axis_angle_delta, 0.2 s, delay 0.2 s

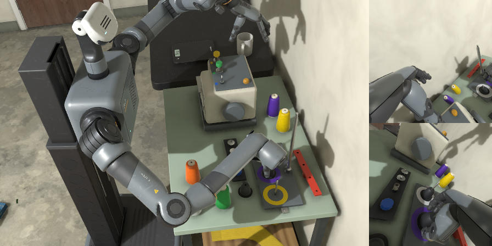R 599 -77 35, 0 0 -100, 26 97 0, 44, tips 16 18 123, 26 76 125, 6 80 125, -15 72 121. L 538 210 405, 0 0 -100, -100 0 0, 96, tips 17 13 122, 29 -106 123, 6 -107 125, -18 -107 121. Camera 431 -995 1184, -9 71 -70, 100 4 -8

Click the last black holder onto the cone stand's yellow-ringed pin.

right position: -1.2 0.4 5.8; rotation: 0.00 0.00 -1.00 8.6; gripper: 5.2; thumb: 0.0 -0.6 0.0; index: 0.1 0.5 0.0; middle: 0.0 0.1 0.0; ring: -0.1 0.9 0.0
left position: 0.0 0.0 0.0
